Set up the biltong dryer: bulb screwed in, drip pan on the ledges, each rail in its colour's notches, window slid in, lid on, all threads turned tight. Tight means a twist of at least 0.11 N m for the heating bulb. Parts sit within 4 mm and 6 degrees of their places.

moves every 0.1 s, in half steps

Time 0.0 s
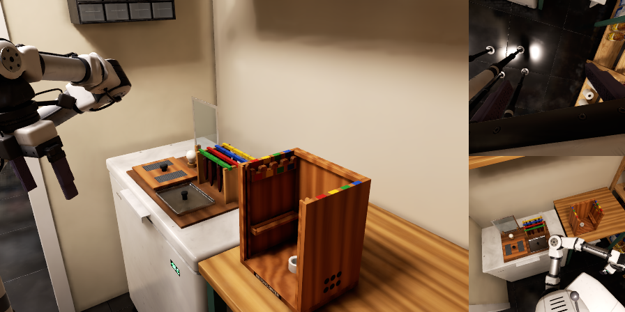C523 R415581398516599505586488451110e418547482

hold
B505500500
B518499500
B533499500
B541498500
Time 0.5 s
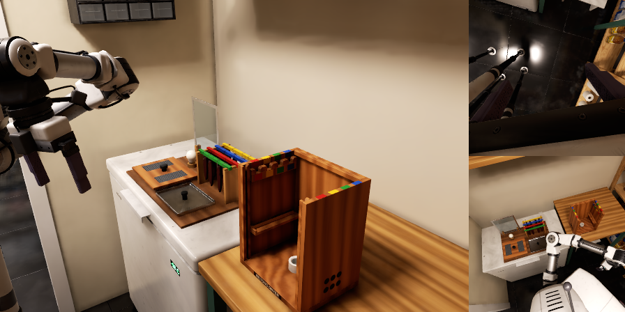C523 R420581406516599505586488451110e423547488

B537498500
B523499500
hold
hold
hold
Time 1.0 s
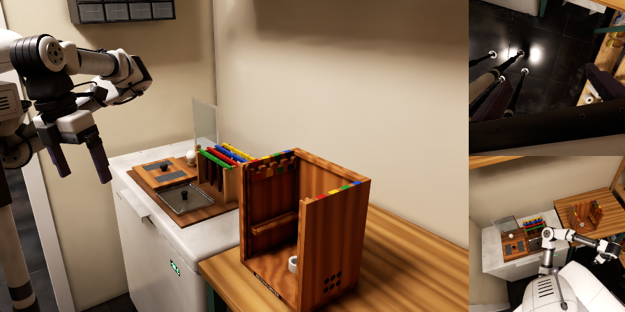C523 R425581413516599505586488451110e429547496

hold
hold
hold
hold
R519512507503502492460
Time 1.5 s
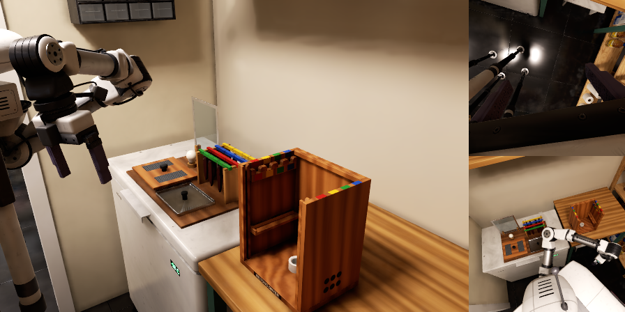C523 R425581413517598505586488451110e429547496

R539526518504506483460
R555538526505510477460
R568544531506512473500
R577550535506514468464e495514544
R579552539508516465500e490512548
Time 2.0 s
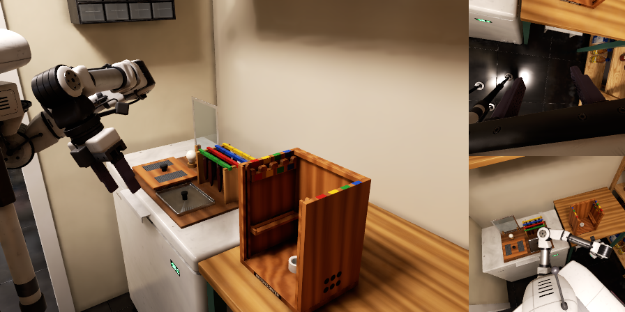C523 R443593421541591507575471441062e429551505

R578554541508518465500e490516553
R576554541507518467500
R573552545508518469500
R571552548508520469500
R567552550508520469500e478524564
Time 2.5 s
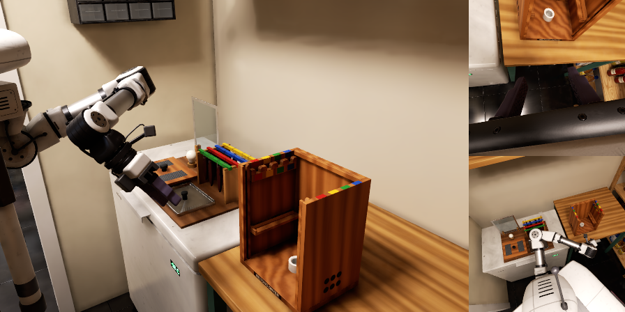C523 R463607434567574504552457426061e425557520

R564552553508522469500e472522565
R559552557508524469500e466526568
R554552561508526472500e459530576
R546550565509528475500e449532579
R537548569508528477500e439534584
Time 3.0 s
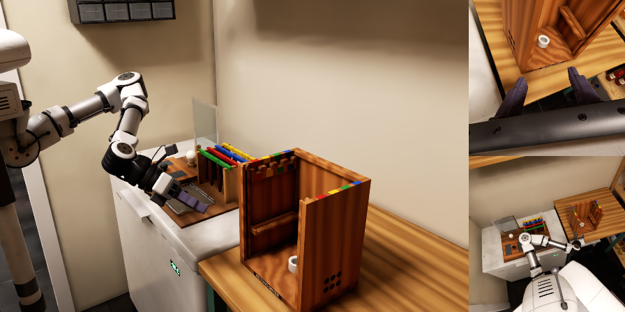C523 R478622450583554491520454413061e415564539

R525544573508530479500e426530583
R514540578510532480500e411526583
R500534581511534483500e396520581
R488530585510534488500e388510571
R475524586511534490500
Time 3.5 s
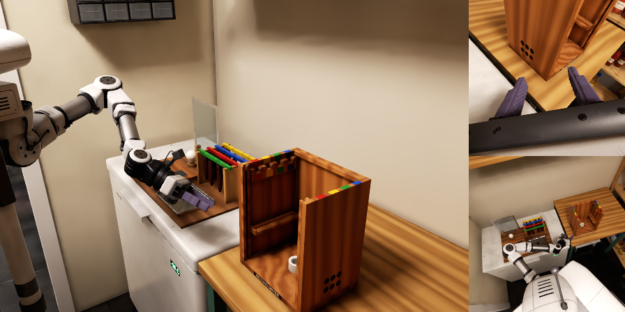C523 R478632473584544469486463408061e390570561

R466520587512536493500
R457514586512536496500
R449510586514534497500
R444506588514534500500
R442504586515534502500
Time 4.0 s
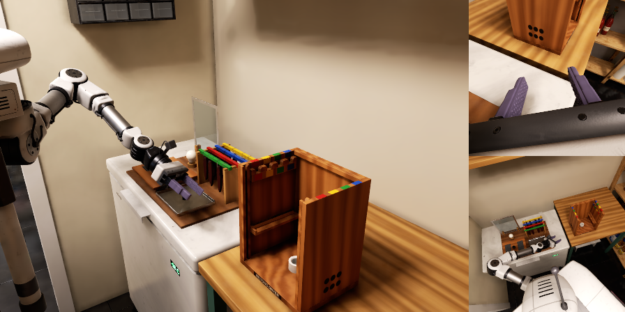C523 R464635497572547450456475414061e358565569

R441500588517532504500
R439498587518532505500
R441496588518532505500
R444496588520530506500
R446494589522530507500
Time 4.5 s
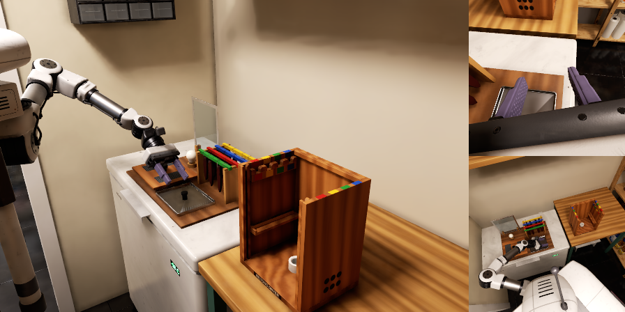C523 R448635522553561441433487427061e339556566

R449492591522530507500e467496493
R455494592522528507500e466522502
R458496595523528508500e478526505
R466496594526528507500e491522506
R473498594528526508500e507508504
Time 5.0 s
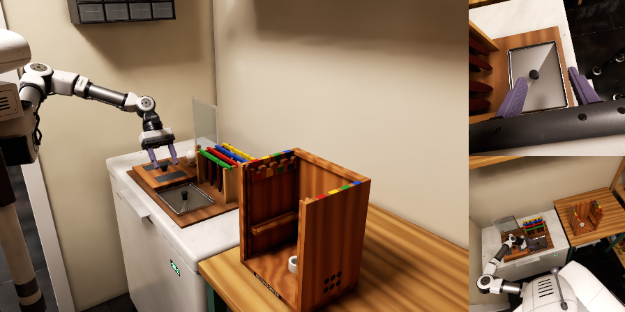C523 R435633548533577445417497445061e331559566

R482498595530524509500e524496503
R488500597530524509500e531506508
R497502598530524509500e540506509
R505504596530524509500
R514506597532522509500
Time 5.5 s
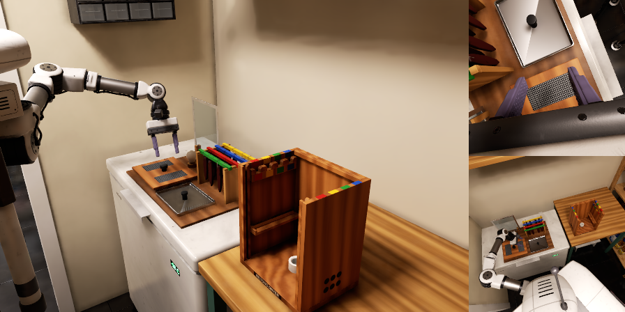C523 R432634575514592463407500464061e339560567

R523508598532520509500
R530510598532520509500
R538512596532520509500
R544514590532518506500
R547514582530514505500e574508495
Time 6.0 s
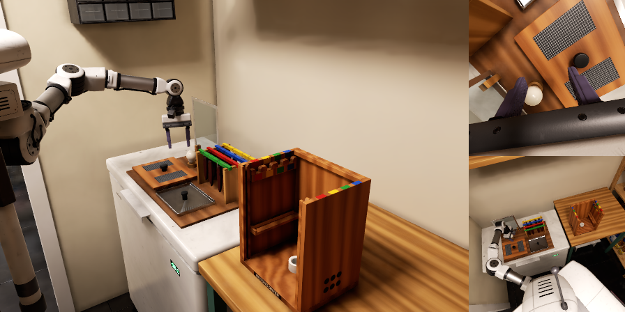C523 R439637602502599490402500481061e357561568

R543510563524510503500
R535506542518508502500
R522506521
hold
hold
